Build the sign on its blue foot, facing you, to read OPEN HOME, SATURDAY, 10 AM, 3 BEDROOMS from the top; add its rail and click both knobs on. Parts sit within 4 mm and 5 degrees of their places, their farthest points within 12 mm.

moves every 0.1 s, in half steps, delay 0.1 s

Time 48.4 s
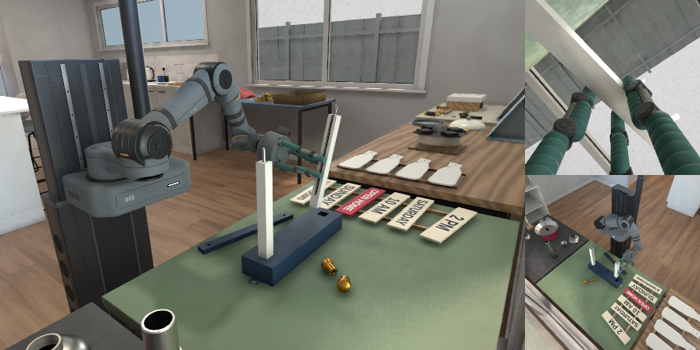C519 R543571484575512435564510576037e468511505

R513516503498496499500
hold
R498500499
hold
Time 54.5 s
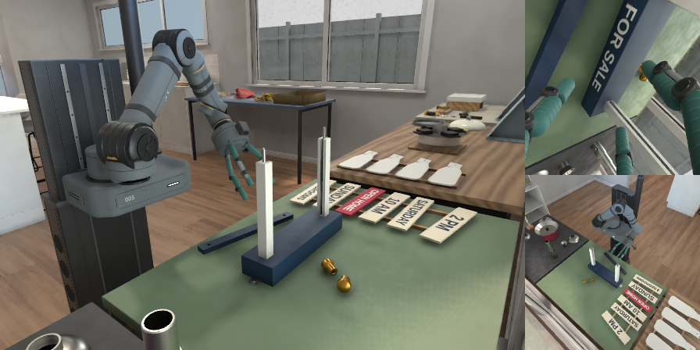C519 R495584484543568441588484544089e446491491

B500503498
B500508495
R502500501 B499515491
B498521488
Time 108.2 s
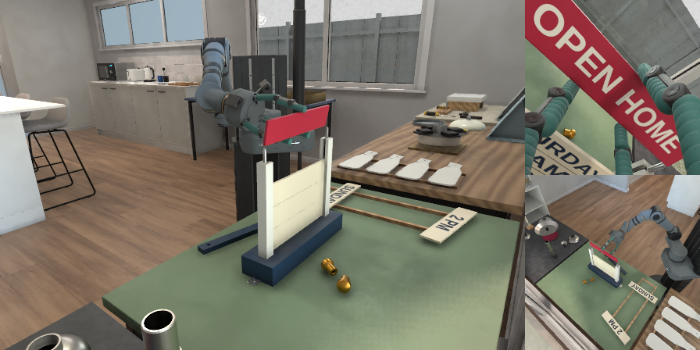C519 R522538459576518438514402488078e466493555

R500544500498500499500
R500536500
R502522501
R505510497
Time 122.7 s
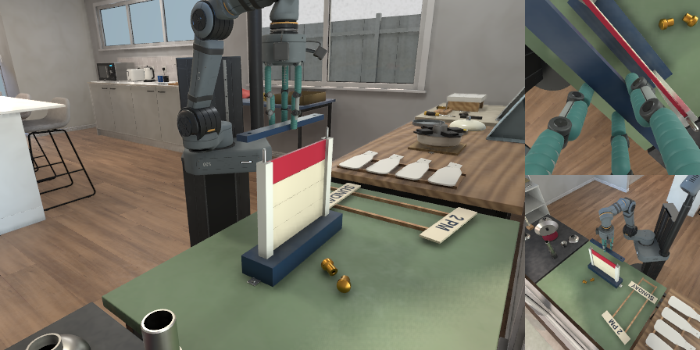C519 R514535466499600501577501437044e470474502

hold
R503500497
R511500491
R523500482
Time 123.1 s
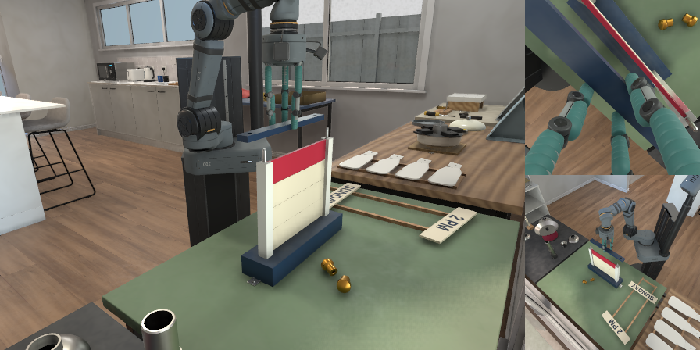C519 R514535466499600500578501437044e470474502

R533502476502500501500
R535504474
R525508479499500502500
R513514490
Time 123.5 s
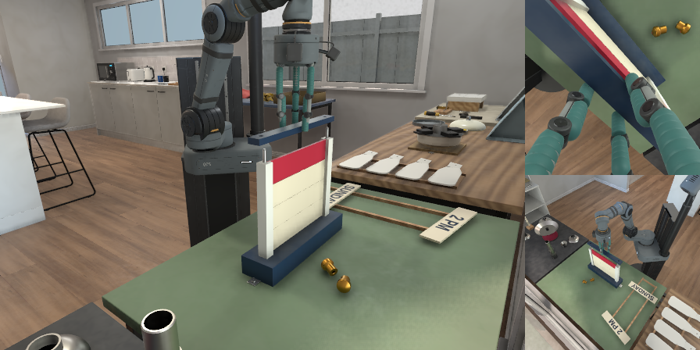C519 R520536461498600502577502437044e478477497

R505516497
R501516498
R498516499
R499518502
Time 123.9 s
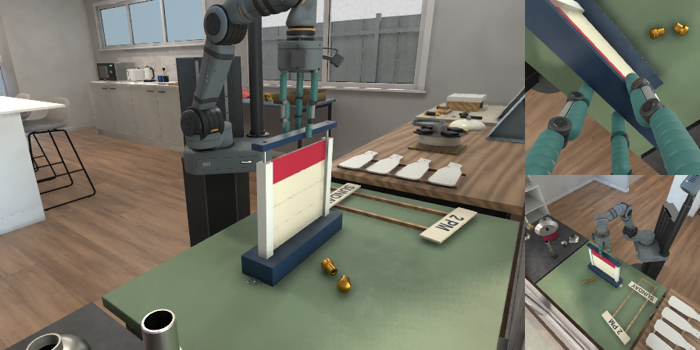C519 R522539460498600501577502437044e479478496

R496520502
R496524502498500499500
R497522500
R499518502
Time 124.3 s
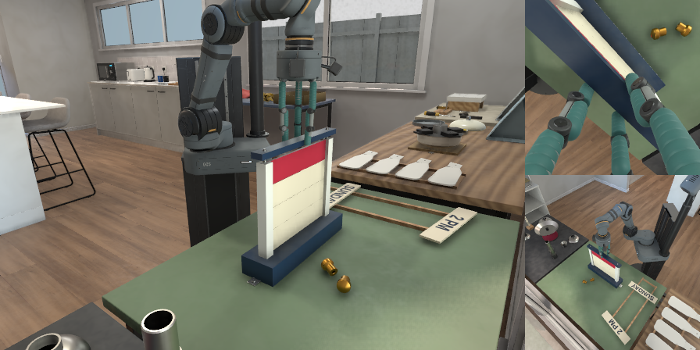C519 R521544460498600500577501437044e477478497

R499514502
R499512502
R497508500500498500500
hold
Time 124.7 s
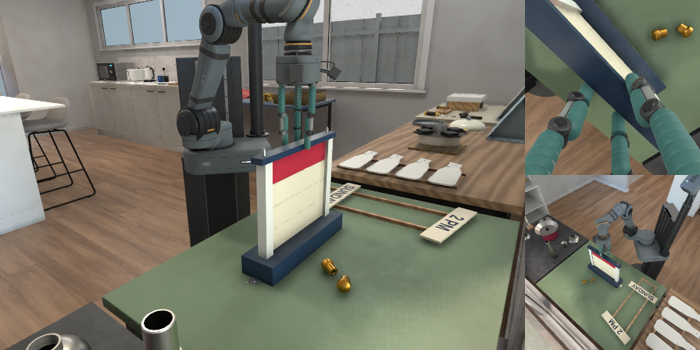C519 R521546460499600500578500437044e476477497

hold
R500504500
R500500500502500501519
hold
hold
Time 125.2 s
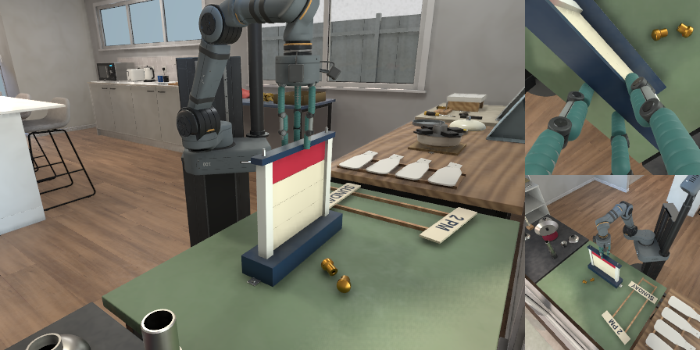C519 R521546460499600500578501437045e476477497

hold
hold
hold
R500496500
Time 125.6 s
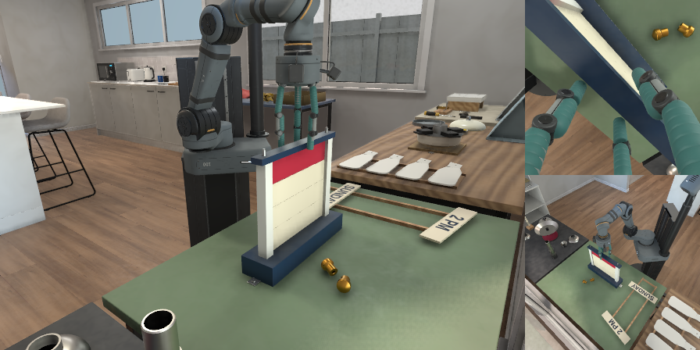C519 R521546460499600500578501437063e476477497

R500482500
R500468500
R501456498
R503452497500502500500
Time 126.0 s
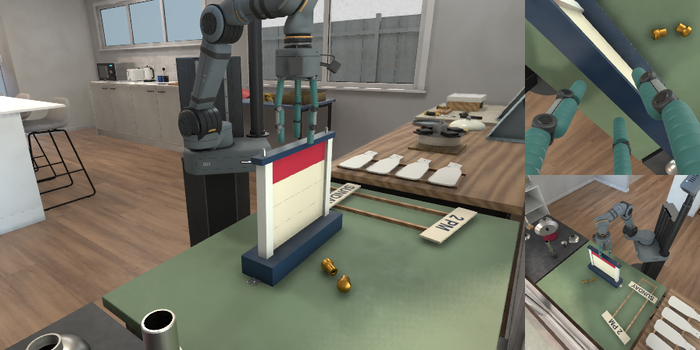C519 R521541460499600500578501437063e477477497

R505460491498508499500
R510472482498514496478
R517488470496522492500
R528502458496528489500
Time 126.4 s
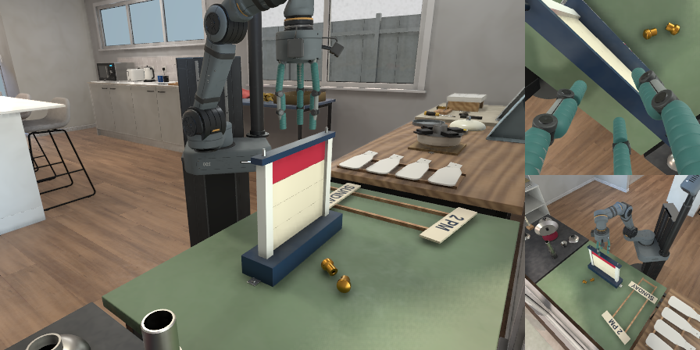C519 R522534457502600499573498431060e479477496

R535518446496532486500e507516467
R540532440496532486500
R534548437497532485500
R533562439499534486500
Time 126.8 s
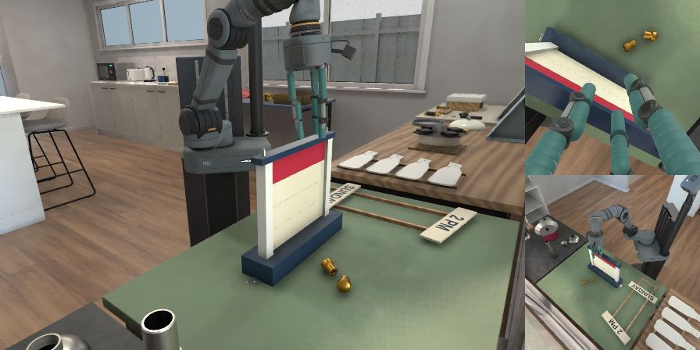C519 R530538446510599496554491417041e482481489

R526572441500536487500
R521578447499536489500
R514580452501536490500
R512580458502536491500
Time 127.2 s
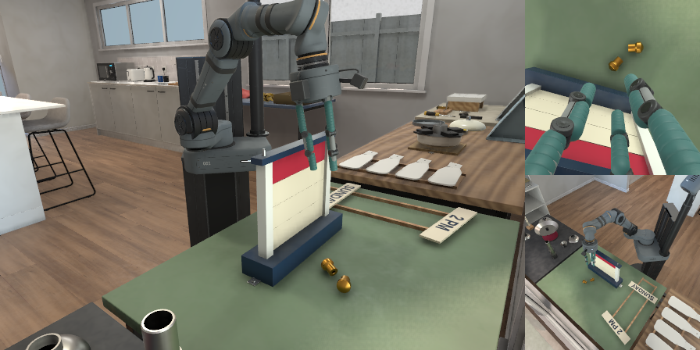C519 R535554434516598493530488405041e483487482

R511582459504536493500
R509584461504536493500
R507586461504536493500
R505588463505536494500
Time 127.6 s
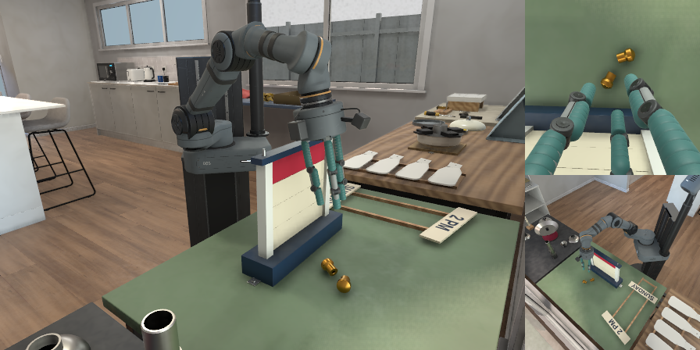C519 R537572425518598492503491400041e485494476

R505592463504536495500e511554468
R505594463504534495500e511556468
R506588468504530495500e509554474
R507576477501524496500
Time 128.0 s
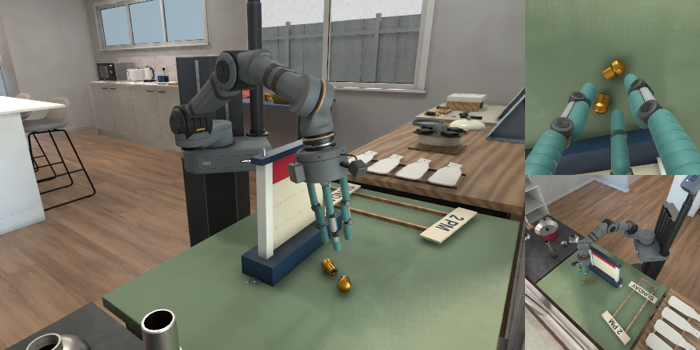C519 R538591417519598491478495403041e488505469

R507556485500514497500
R505536491500506497500
R504516495
R500506500
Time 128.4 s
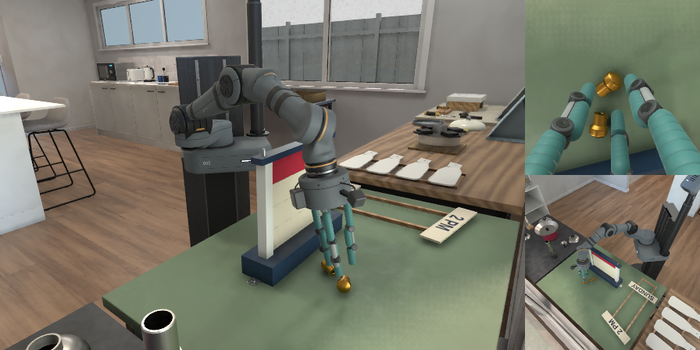C519 R539602414520598490468497405041e490513465

hold
hold
R503514497
R505530497499500502500
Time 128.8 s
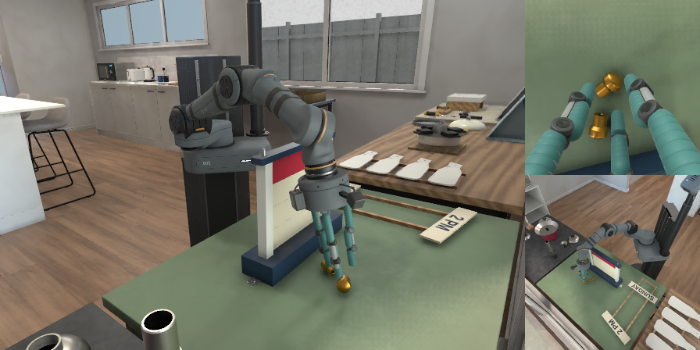C519 R540602414520597490469497405041e489513465

R508538496
R508538496
R507532495
R505528497498500499460
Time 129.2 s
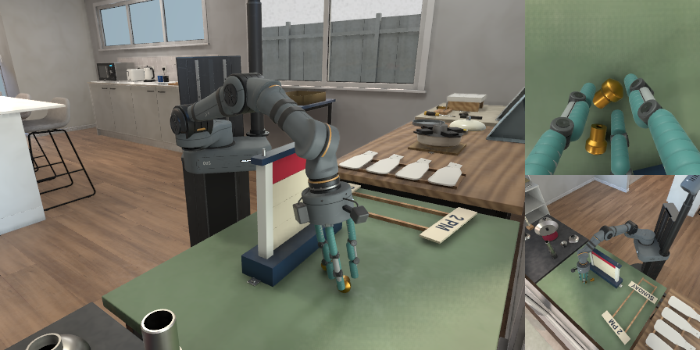C519 R541610413519598490469496405041e492518464

R504516498
R500508500
hold
R500500500
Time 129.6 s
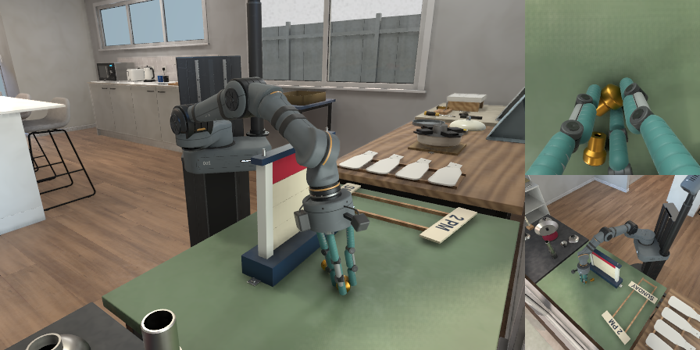C519 R542613413520597489469496405028e493520463

hold
hold
hold
hold
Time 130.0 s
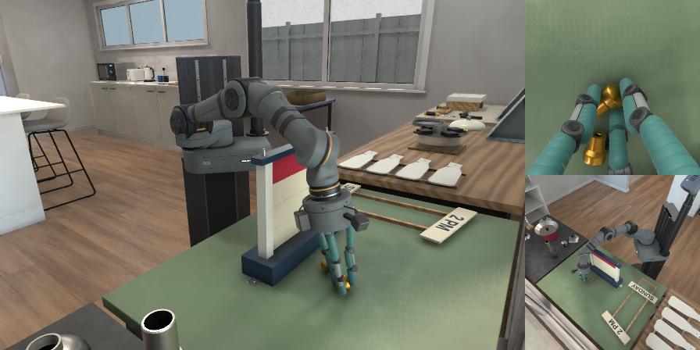C519 R542613413520597489469496405027e492520463

R500490500
R500480500
R500468500
R500464500
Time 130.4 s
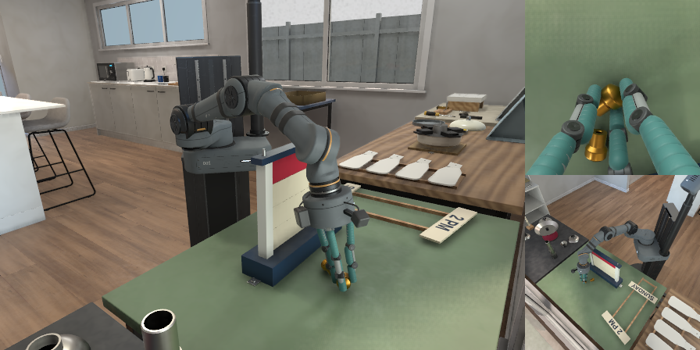C519 R542610413520597489469496405027e492519464

R500470500
R500480500
R500490500
hold
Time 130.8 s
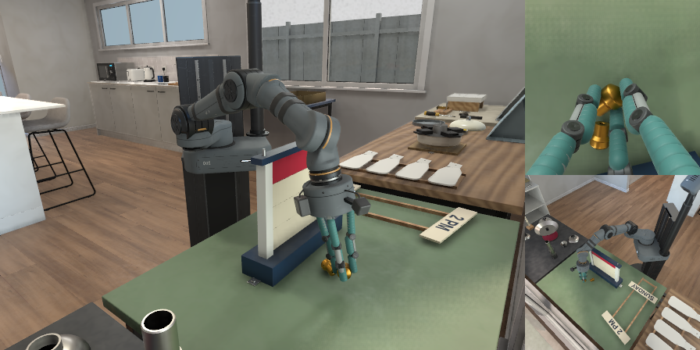C519 R542605413520597489468496405027e492515464

hold
hold
hold
hold
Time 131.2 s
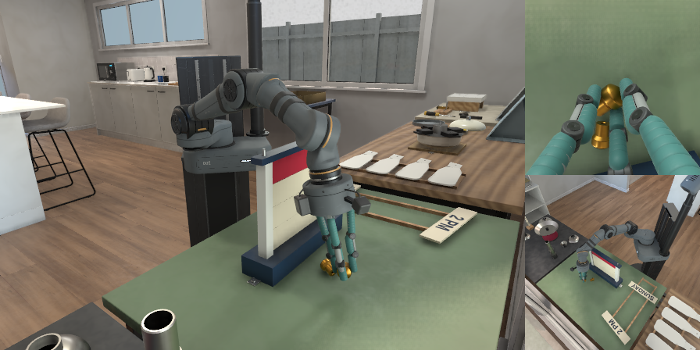C519 R542605413520597489469496405027e492515464

hold
hold
R502482504498496499500
R504462511497492497500
R504440519492484494500
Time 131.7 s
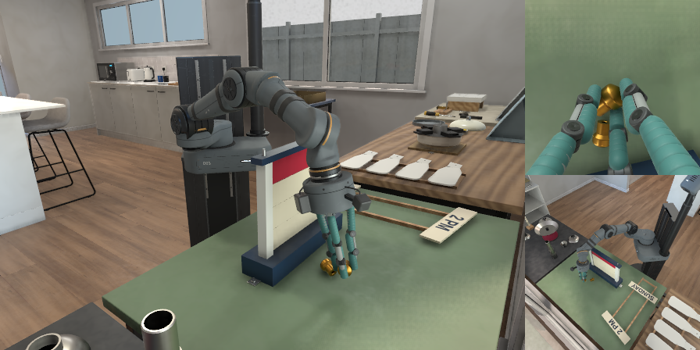C519 R542602413521597488470495405027e491514465

R507426526489476491500
R507416532486472488500e455450544
R506414536485468487500
R506414539485468487500
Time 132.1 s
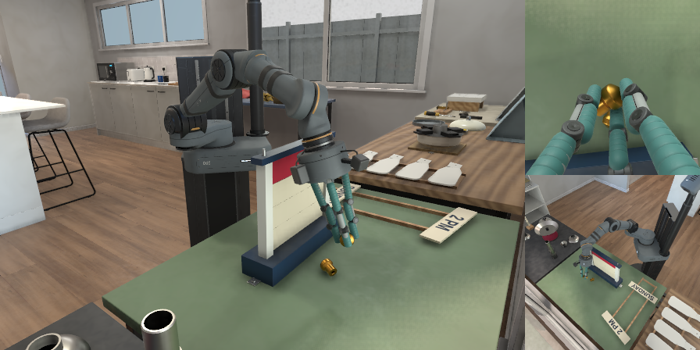C519 R543586419530594484487487402027e485504472

R506416539483468489500
R506418539482470487500
R502418541482470487500
R499418541482470487500
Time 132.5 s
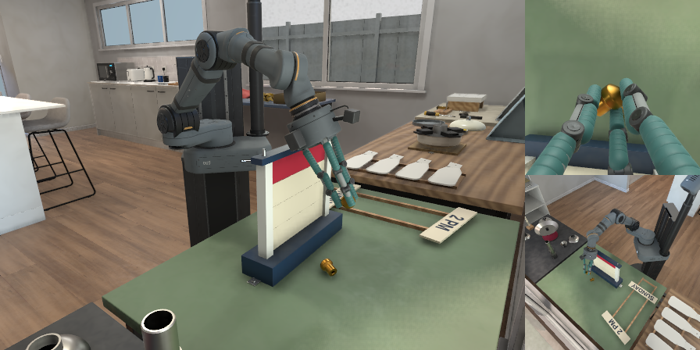C519 R545568428543588479508473404027e474493483

R498420543480470486500
R497422544480470486500
R495424546480472486500
R494426547482472485500
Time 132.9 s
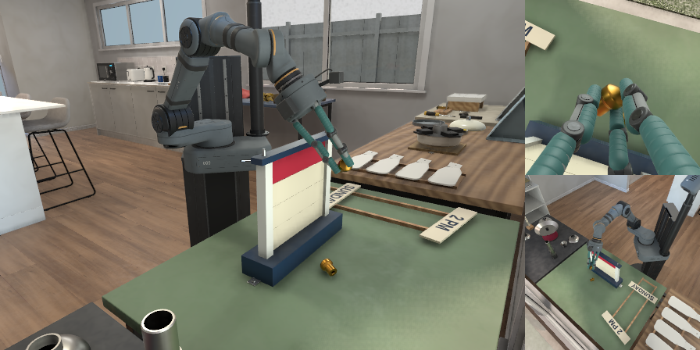C519 R544551437556580477525457413027e463485494

R491430548480472483500
R488432548480472483500
R489438551480472483500
R490444552480472483500
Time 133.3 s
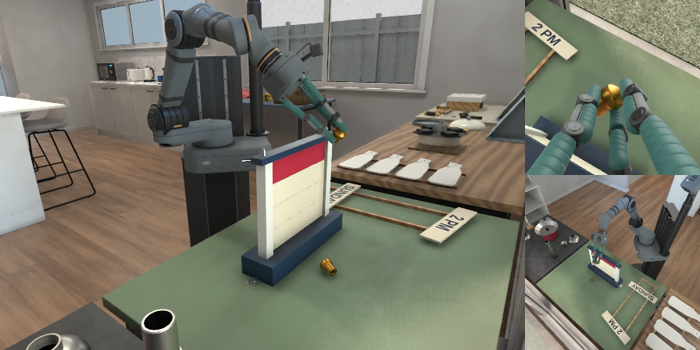C519 R542535448570568478535441427027e452479505

R489452551479474482500
R489458551479474482500
R490466552479472482500
R494474550480472480500
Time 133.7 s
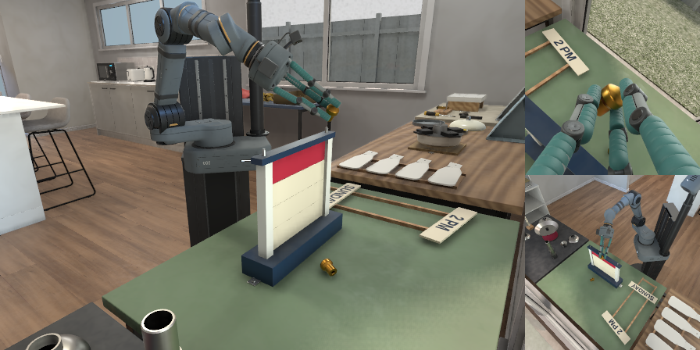C519 R540525459582555482538425446027e443476515

R496482549480472480500
R498490548479474482500e490510521
R503498547477474481500
R505508546478474479500
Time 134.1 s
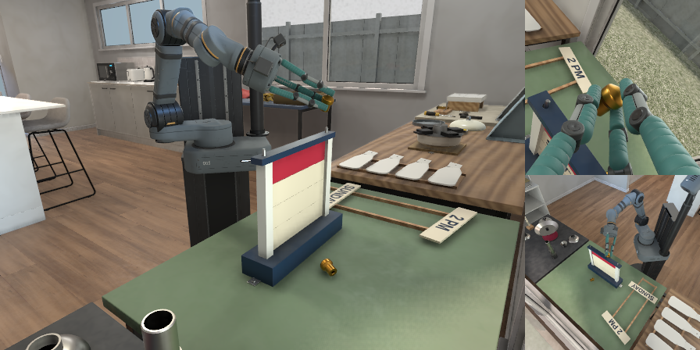C519 R539522469591541491536413466027e438477521

R505514544478476479500
R506522542476476479500e509510486
R508526543476478479500e513510475
R510530537480480480500
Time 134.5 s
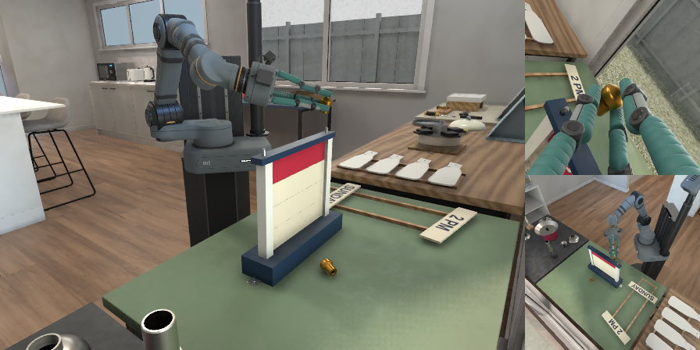C519 R540525479597525502525404487027e439479521

R508534531481482482500
R506532524485488487500e519518471
R504528514491494492500
R503516505496496499500
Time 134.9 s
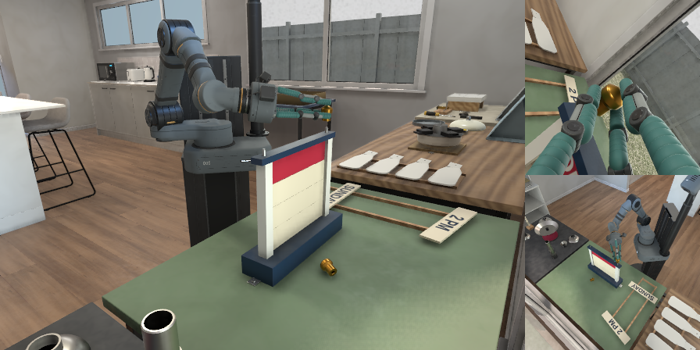C519 R542532485599514509514401500027e443483515

hold
hold
hold
R500508500
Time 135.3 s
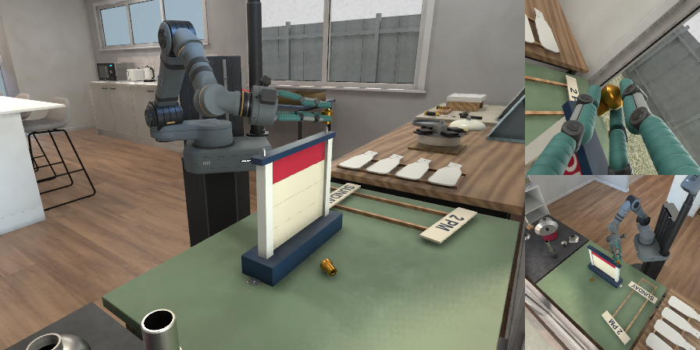C519 R542533485598514510514401502027e444484514

R500516503497498500500
R500518503
R502514501500500500500
R500512500
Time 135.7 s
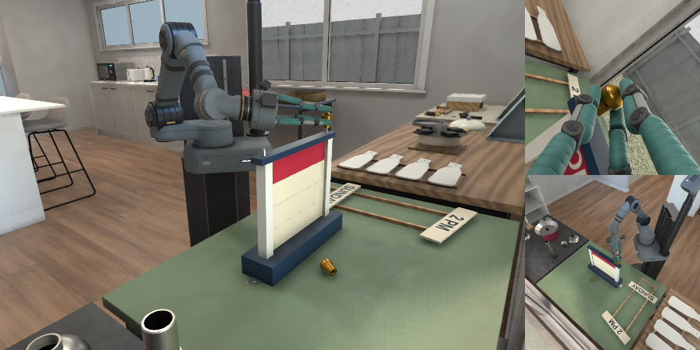C519 R542536485598514511514401503027e445485513

R500514500
R500516500
R500514500
R499512502
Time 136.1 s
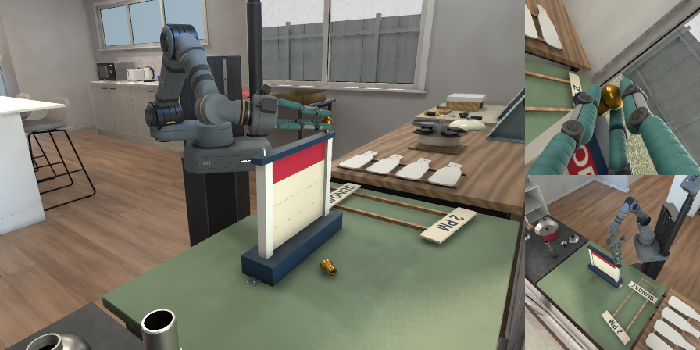C519 R542539485598514511514401503027e446487511

R499512502
R499516502
R500522500
R500528500
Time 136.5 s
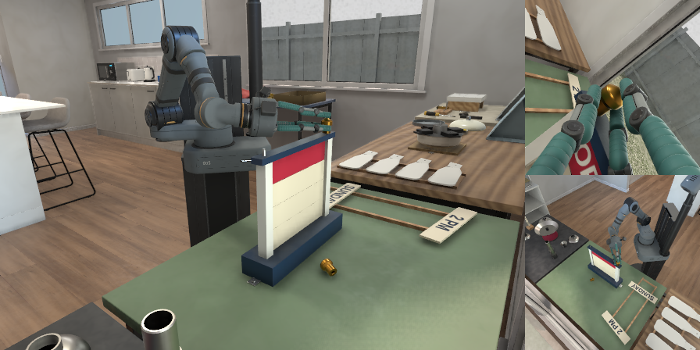C519 R542540485599512510512401502027e447488511

R500534500
R500538500
R500542500
R500544503
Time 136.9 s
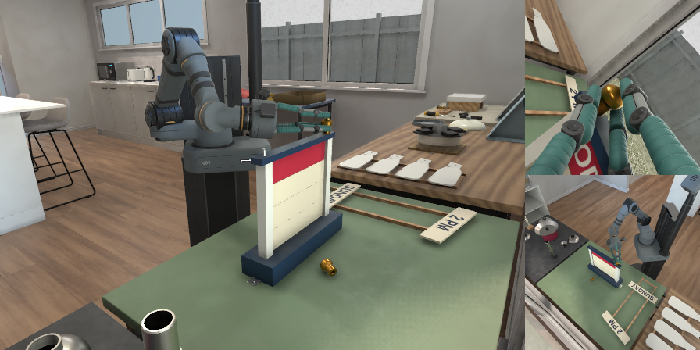C519 R542540485599509510509400502027e447489509

hold
hold
R500546503
R500548503
R500550503
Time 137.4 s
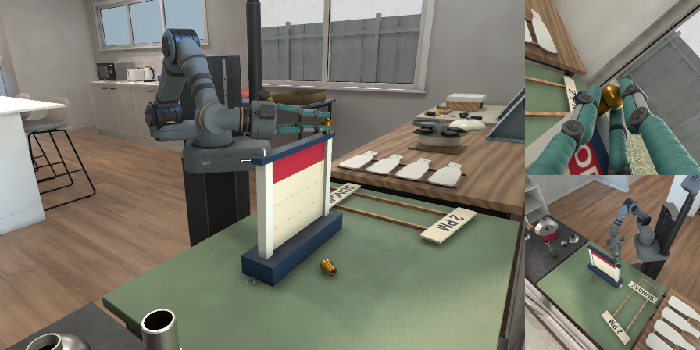C519 R542540485599508510508400502027e448490509

R502546501
R502526501
R502506501
R502498501
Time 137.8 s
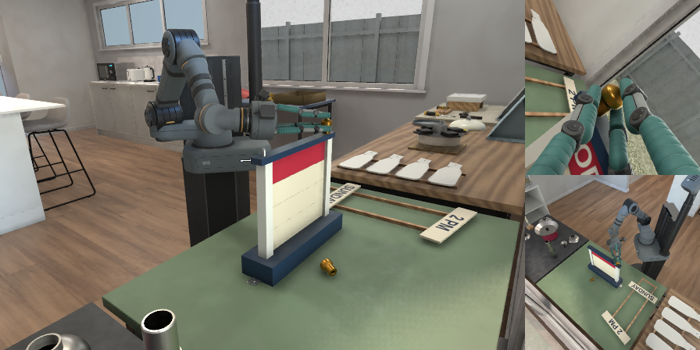C519 R542540485599509510508400502027e448489509

R500494500
hold
hold
R497502500
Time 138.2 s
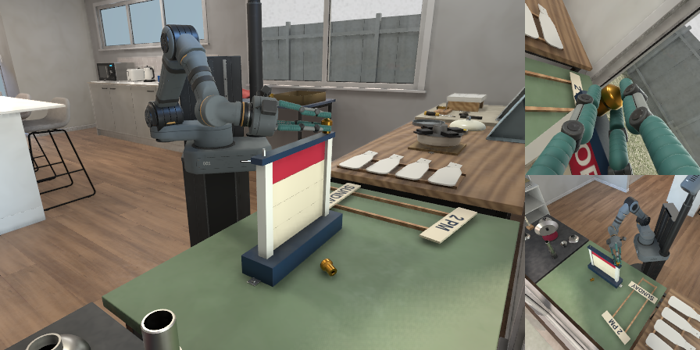C519 R542540485598514511514401502027e446487511

R496508499
R497510500
R497510500499500502512
R500506500
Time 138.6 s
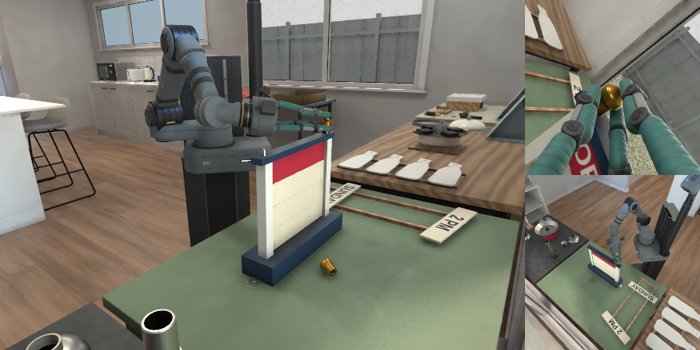C519 R542540485599514511513401502027e446487510

R497500500
R483492499
R464492496
R451492493
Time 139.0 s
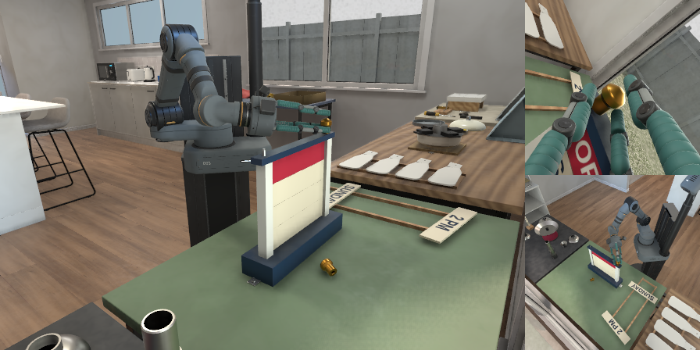C519 R541539485598514511514401503039e445486511

R448492490497498500500
R463488482490494505500
R482484475485490508500
R501482467478486510500
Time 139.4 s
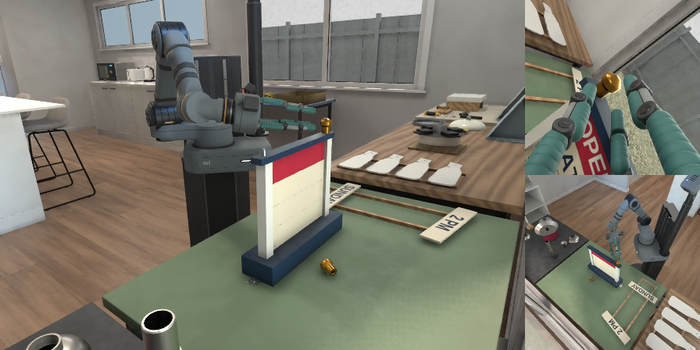C519 R531537483598516511515401506039e439484512

R512480461473484514503
R519482456471484515500
R525486455471482515500
R529492456470480517500
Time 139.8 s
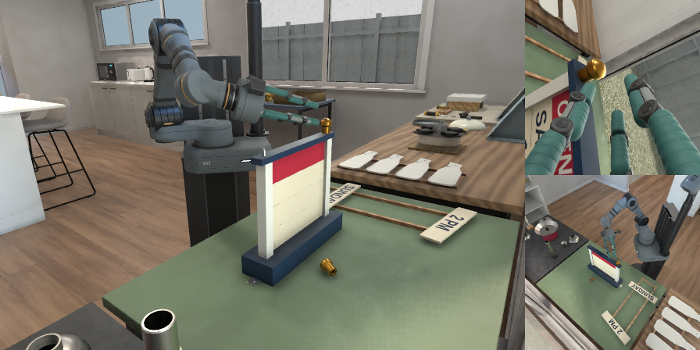C519 R532533475594528519523406526042e440483507

R532496456470480517500
R535502456471482515500
R535508456471482515500
R536516454473480516500
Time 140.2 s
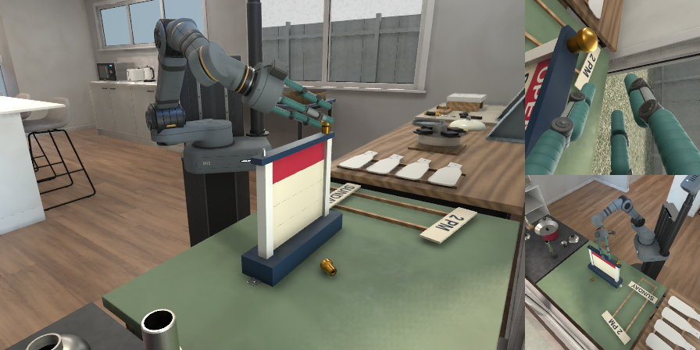C519 R539532466586545525529418549042e447485496

R536524454475480518500
R536534454476480519500
R536540454475480521500
R535548456475480521500
